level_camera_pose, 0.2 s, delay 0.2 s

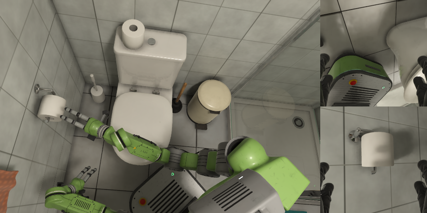R -255 989 303, -82 37 43, 40 92 -3, 126, tips 18 -75 147, 18 74 146, -18 74 147, -18 -74 147. L -225 1267 43, 32 91 26, 21 -34 92, 126, tips 18 74 147, 18 -74 147, -18 -74 147, -18 74 147. Camera 1762, 11 93 36, 99 -12 0
R436747326418537543540592497126t500500500i500500500m500500500r500500500 L444817261532591526521466592126t500500500i500500500m500500500r500500500

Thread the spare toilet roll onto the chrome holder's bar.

done
